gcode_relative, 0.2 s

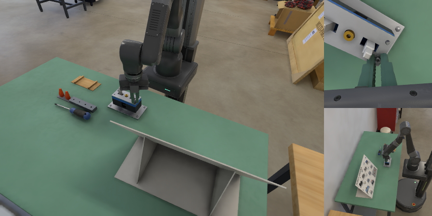R 401 3 92, 0 0 -100, -59 81 0, 8. Base. Camera 852 330 612, -64 -28 -71, -46 88 7

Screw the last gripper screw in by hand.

G91 G1 X-0.3 Y0.1 Z-0.1 A0.0 B0.0 C-17.1 S22.8
